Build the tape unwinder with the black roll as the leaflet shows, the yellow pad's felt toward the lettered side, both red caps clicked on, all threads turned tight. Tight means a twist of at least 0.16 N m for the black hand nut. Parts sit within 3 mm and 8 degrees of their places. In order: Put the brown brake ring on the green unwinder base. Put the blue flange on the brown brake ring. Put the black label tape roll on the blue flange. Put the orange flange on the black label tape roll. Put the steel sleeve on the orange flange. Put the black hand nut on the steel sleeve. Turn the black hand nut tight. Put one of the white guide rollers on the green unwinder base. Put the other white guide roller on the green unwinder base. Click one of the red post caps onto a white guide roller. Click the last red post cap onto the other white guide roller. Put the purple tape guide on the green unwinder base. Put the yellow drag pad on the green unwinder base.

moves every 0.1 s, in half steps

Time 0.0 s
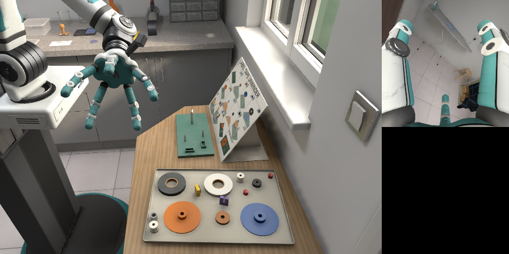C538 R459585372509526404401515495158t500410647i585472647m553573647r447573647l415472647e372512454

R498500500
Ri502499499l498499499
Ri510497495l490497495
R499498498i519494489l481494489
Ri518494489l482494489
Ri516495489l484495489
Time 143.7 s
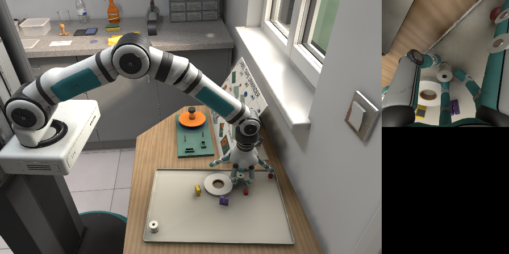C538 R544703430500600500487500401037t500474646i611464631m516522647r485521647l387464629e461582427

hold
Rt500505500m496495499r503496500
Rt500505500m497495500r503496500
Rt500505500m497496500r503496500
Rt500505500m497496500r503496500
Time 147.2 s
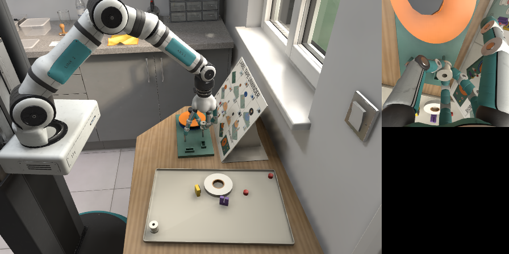C538 R511689492500600500582500443015t500484646i590470645m509512646r491513646l411471645e440562455

hold
hold
hold
R497498495
R494500492
R495504495
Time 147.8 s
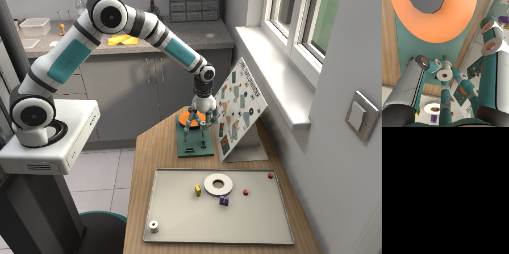C538 R511689491500600500582500443015t500484646i590470645m509512646r491513646l411471645e440562455

R497508497
R497510497m492486491r509485490
R497510497
R499510498
R498510500
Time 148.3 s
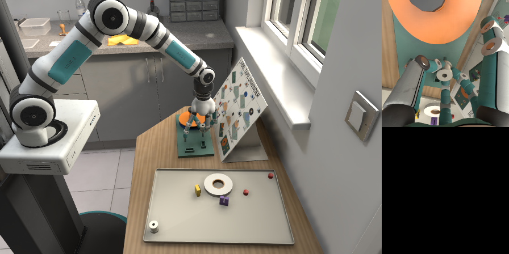C538 R510692491500600500582500443015t500484646i590470645m509512646r491513646l411471645e441563455

R498508500
R498508500
R499510498
R499510498
R499508498
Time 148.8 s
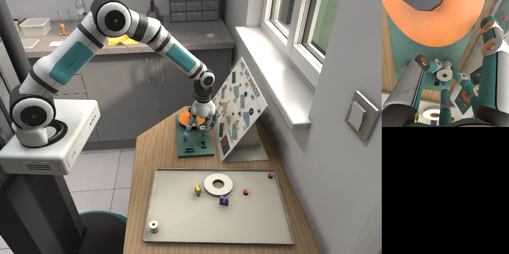C538 R510695491500600500582500443015t500484646i590470645m509512646r491513646l411471645e442565456

R498508500
R498510500
R499510498
R499510498
R499508498
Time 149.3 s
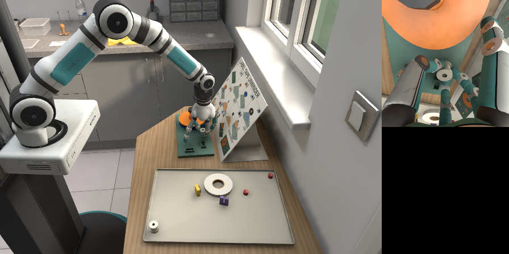C538 R510698491500600500582500443015t500484646i590470645m509512646r491513646l411471645e443567457

R498508500
R498508500
R498508500
R499504498
hold
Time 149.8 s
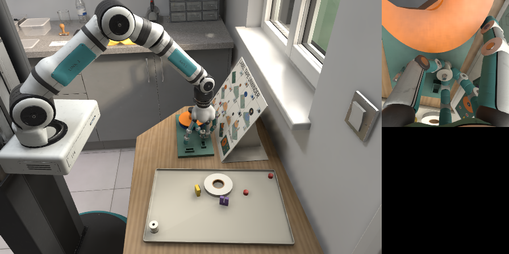C538 R511700491500600500582500443015t500484646i590470645m509512646r491513646l411471645e444568457

hold
Rt500512493m495491494r505490494
Rt500503499m499498499r501498499
Rt500499500m500501500r500501500
Rm500501500r500501500
Rm500501500r499501500
Rt500499500m501501500
Rt500497500m502503500r498503500
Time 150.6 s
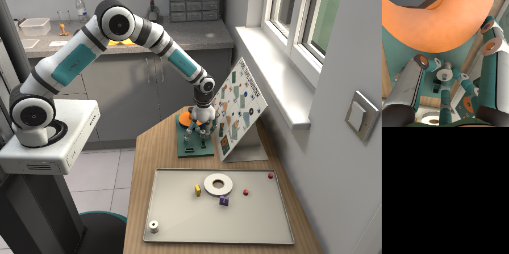C538 R511701491500600500582500443019t500482647i590470645m510514646r490515647l411471645e444568457

Rt500492500i509497495m506507500r495507500l490497495
Rt500489499i516495490m506508500r494508500l487496492
Rt500493500i516495489r496506500l487496492
Ri514496489r498503500l487496491
Rt500501500i509497492
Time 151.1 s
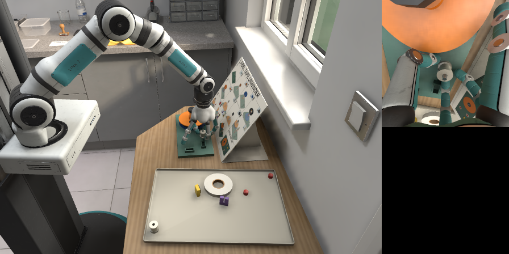C538 R511701491500600500582500443039t500472646i606465635m516522646r484522646l397467637e444568457

R498490500t500501500i506498495l492497494
R498470500l494498495
R494450490500500498500i502499499
R486436466501504494500
R476436437504510491500
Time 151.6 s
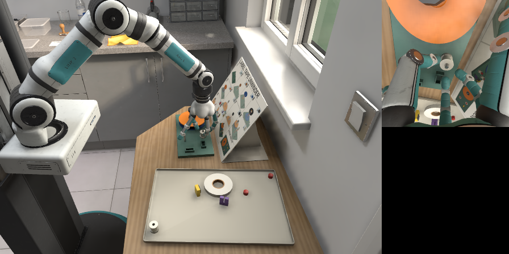C538 R509692489502600500582499442039t500473646i613463629m517522646r484523646l388463630e440561454

R466446410508514485500
R458464395509516480500i502500499
R455478388508516477500
R456486386508518477500
R456490386505518479500
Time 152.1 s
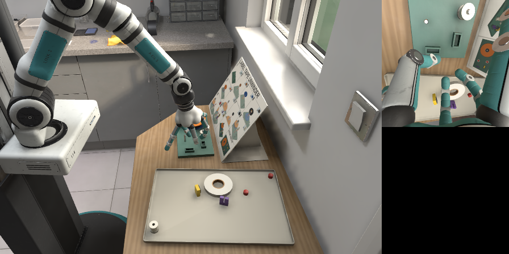C538 R500683462521598507571490431039t500473646i612464629m517522646r484523646l387463629e424544438

R454494386502518482500
R456494386499518485500
R457496387498518491500
R457496387497518497500
R458498385495518505500
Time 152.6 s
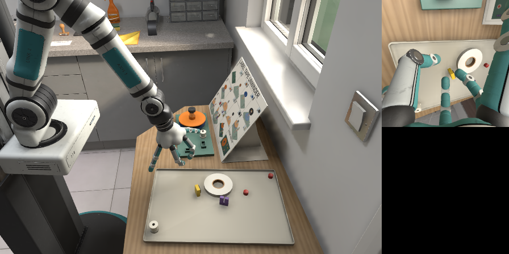C538 R489682432532595503557483420039t500473646i613463629m517522646r484523646l387463629e413538426

R458498383495518511500
R460498383496518516500
R460500383497518522500
R460504383500518527500
R460508383502518527500
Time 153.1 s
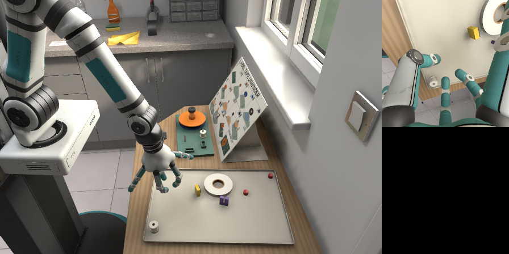C538 R478682402517598497546489412039t500473646i613463629m517522646r484523646l387463629e411537417

R461514388504518526500
R465524399505516522500
R473532417504512517500
R483540451502508511500
R493538478
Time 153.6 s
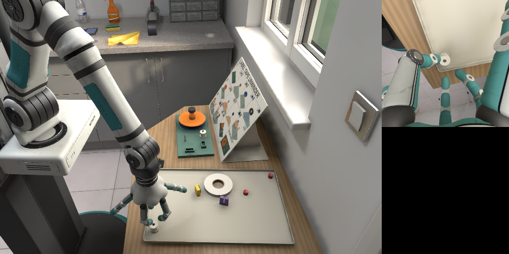C538 R469690379501600501535500407039t500473646i613463629m517522646r484523646l387463629e419542404

R498522493
R499506498
hold
hold
hold
hold
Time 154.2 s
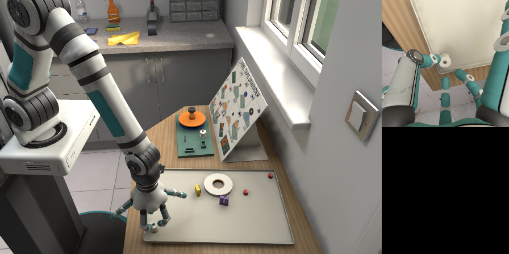C538 R469693378500600500535500406039t500473646i613463629m517522646r484523646l387463629e421544403

R500500502
hold
hold
R496522501
R495546503
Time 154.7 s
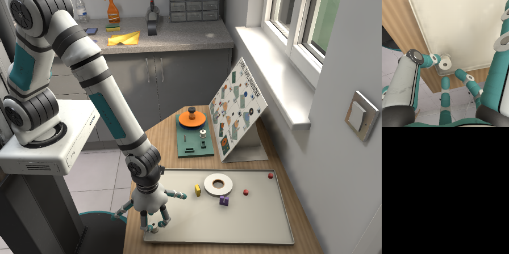C538 R469696378500600500535500406039t500473646i613463629m517522646r484523646l387463629e422545402

R498552501
R498540500
R498522500
hold
hold
hold
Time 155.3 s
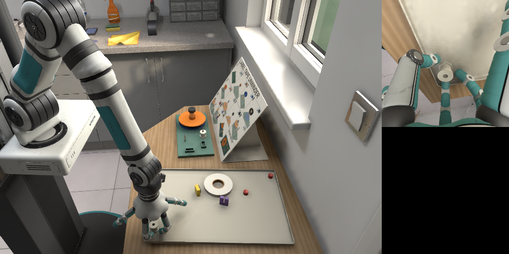C538 R469704378500600500535500406039t500473646i613463629m517522646r484523646l387463629e428550399

Rt500503500m498498500r502497500
Rt500505500m497497500r502496500
Rm497497500r502496500
Rt500505500m497496500r503496500
Rt500505500m497496500r503496500
Rm497496500r503496500
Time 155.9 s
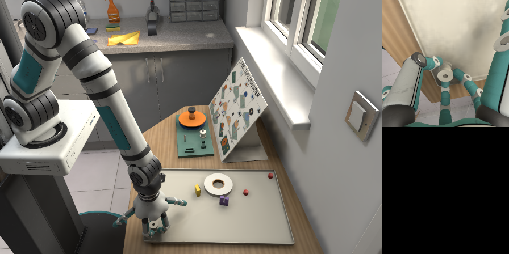C538 R469704378500600500535500406027t500479646i613463629m513518647r487518647l387463629e428550399

Rt500505500m497496500r503496500
Rt500505500m497496500r503496500
Rt500505500m497496500r503496500
Rt500501499m499499499r501499499
Rt500508496i497501503m496494496r505494496l502501502
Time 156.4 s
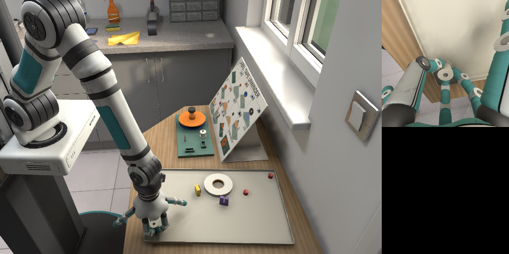C538 R469703378500600500535500406019t500483647i613463629m510514647r490515648l387463629e428550399

Rt500515491i495501505m492489492r508488492l505502504
Rt500519488i494502505m490486490r511485490l506502505
Ri494502505l506502505
R498486501t500518489i494502505m490486491r510485490l506502505
R498466501500498500500i494502505l506502505
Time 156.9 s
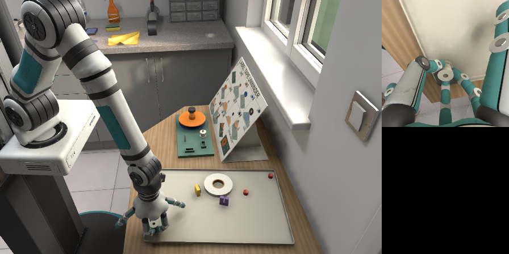C538 R469703379500600500535500406016t500485646i606466635m509514646r490514647l395466635e428549400

R500446516500494500500i494502504l506502504
R506434543500484500500i494502504l506502504
R514438571500474500500i494502504m491485490l507502504
R518452595500466500500i493502504l507502504
R521468610500460500500
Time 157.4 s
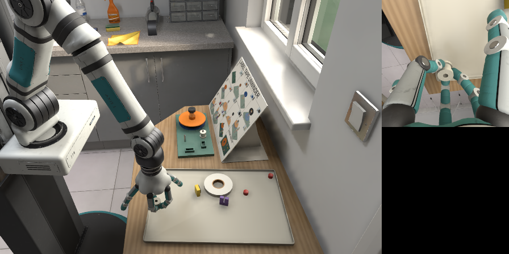C538 R472688392500600499551499414016t500485646i597469641m509514646r490514647l404469642e418541411

R522478614502458500500l505502503
R521486616502458500500i496501502l504501502
R523488617502458500500
R523488617502458500500
R521488616502458500500i498501501l502501501
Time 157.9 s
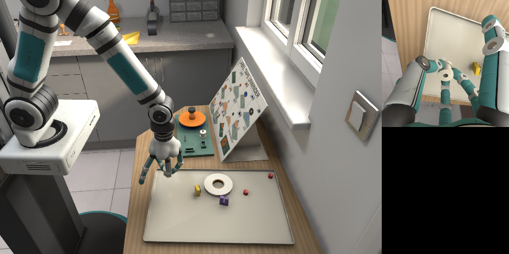C538 R478684420500600499577499437016t500485646i591470644m509514646r490514647l409470645e418540424

R523488617502456500500
R524490615502456500500
R524490615502458499500
R523488617502458499500
R521490616502458500500
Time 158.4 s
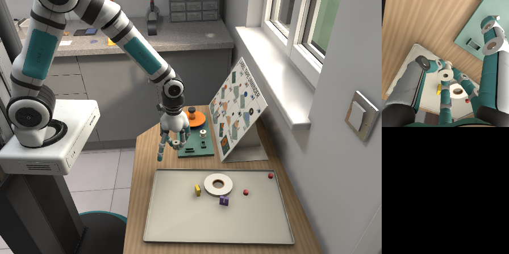C538 R484681455500600499597499475016t500485646i590471645m509514646r490514647l411471645e420542436

R524494615502458500500
R521502608502460500500
R519514599502464500500
R513526573502472499500
R507538539502484499500
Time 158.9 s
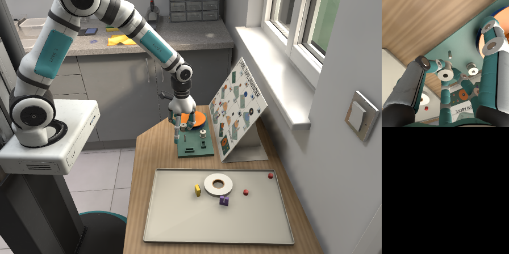C538 R490683481500600499600500507016t500485646i590471645m509514646r490514647l411471645e427548449

R501532513
R500516502
R499502498502500500500
hold
hold
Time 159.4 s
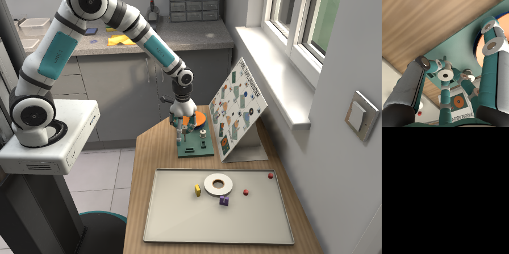C538 R490689484500600500599500511016t500485646i590471645m509514646r490514647l411471645e429551451

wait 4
R497496497
hold
hold
hold
R500498498
R501498496
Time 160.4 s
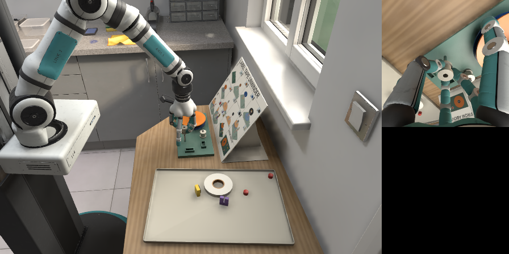C538 R490688484500600500599500511016t500485646i590471645m509514646r490514647l411471645e429551451

R499500494
R499506496i499500500m492485490r511485489
R499510498
R498510500
R496510499
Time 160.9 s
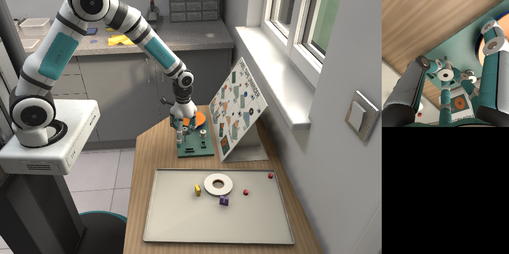C538 R491690483500600500599500511016t500485646i589471645m510513646r491514646l411471645e430552451

R497510497
R499510498
R499510498r509485490
R499498498
hold
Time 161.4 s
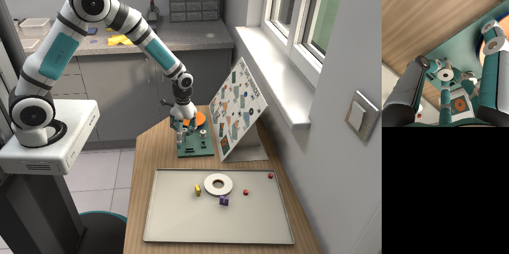C538 R490691483500600500599500511015t500484646i589471645m510513646r491513646l411471645e431552451

hold
hold
hold
hold
R496490499
R496484499
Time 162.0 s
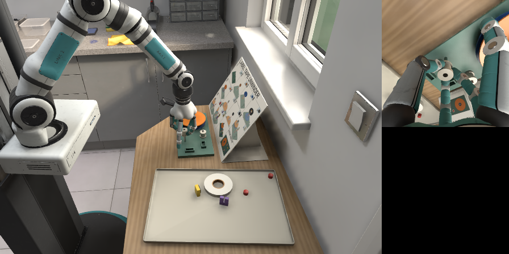C538 R490691483500600500599500511015t500484646i589471645m510513646r491513646l411471645e431552451

R498486500
hold
hold
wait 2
R500498498
Rm491487491r508485491
